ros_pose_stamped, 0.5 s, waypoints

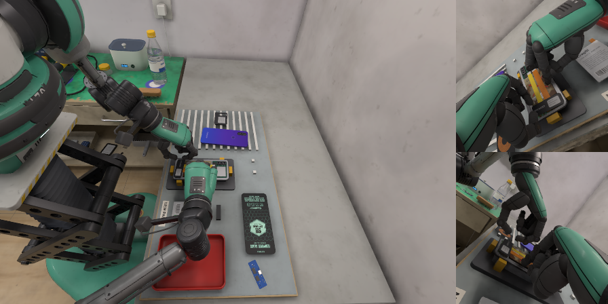R 408 5 52, -1 65 -76, 1 76 65, 0, tips 20 43 81, 24 43 123, 6 44 74, -10 40 66, -22 38 60. L 357 53 54, 0 0 -100, -100 -1 0, 4, tips 18 -34 107, 18 -61 107, 7 -44 74, -10 -41 65, -22 -40 59. Base. Camera 457 -335 538, 6 65 -75, 100 -2 6
right_pose: {position: {x: 0.4077, y: 0.0049, z: 0.0520}, orientation: {x: -0.003, y: -0.938, z: -0.345, w: 0.004}}
right_gripper: {position: 0.0000}
right_thumb: {thumb_x: 0.0204, thumb_y: 0.0433, thumb_z: 0.0805}
right_index: {index_x: 0.0242, index_y: 0.0433, index_z: 0.1231}
right_middle: {middle_x: 0.0061, middle_y: 0.0438, middle_z: 0.0742}
right_ring: {ring_x: -0.0098, ring_y: 0.0400, ring_z: 0.0661}
right_little: {little_x: -0.0223, little_y: 0.0384, little_z: 0.0595}
left_pose: {position: {x: 0.3573, y: 0.0532, z: 0.0542}, orientation: {x: 0.712, y: -0.702, z: -0.002, w: 0.002}}
left_gripper: {position: 0.0038}
left_thumb: {thumb_x: 0.0177, thumb_y: -0.0335, thumb_z: 0.1066}
left_index: {index_x: 0.0184, index_y: -0.0607, index_z: 0.1075}
left_middle: {middle_x: 0.0066, middle_y: -0.0440, middle_z: 0.0736}
left_ring: {ring_x: -0.0102, ring_y: -0.0411, ring_z: 0.0654}
left_little: {little_x: -0.0220, little_y: -0.0400, little_z: 0.0586}
base: {forward: 0.0000, left: 0.0000, turn_left: 0.000}

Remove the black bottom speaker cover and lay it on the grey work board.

right_pose: {position: {x: 0.4054, y: 0.0035, z: 0.0433}, orientation: {x: -0.001, y: -0.940, z: -0.341, w: 0.006}}
right_thumb: {thumb_x: 0.0208, thumb_y: 0.0443, thumb_z: 0.0806}
right_index: {index_x: 0.0186, index_y: 0.0377, index_z: 0.1205}
right_middle: {middle_x: 0.0062, middle_y: 0.0437, middle_z: 0.0738}
right_ring: {ring_x: -0.0102, ring_y: 0.0398, ring_z: 0.0664}
left_pose: {position: {x: 0.3562, y: 0.0520, z: 0.0532}, orientation: {x: 0.709, y: -0.705, z: -0.002, w: 0.001}}
left_gripper: {position: 0.0133}
left_thumb: {thumb_x: 0.0177, thumb_y: -0.0266, thumb_z: 0.1067}
left_index: {index_x: 0.0174, index_y: -0.0667, index_z: 0.1075}
left_middle: {middle_x: 0.0066, middle_y: -0.0440, middle_z: 0.0739}
left_ring: {ring_x: -0.0101, ring_y: -0.0401, ring_z: 0.0659}
left_little: {little_x: -0.0214, little_y: -0.0395, little_z: 0.0592}
base: {forward: -0.0001, left: 0.0001, turn_left: 0.000}
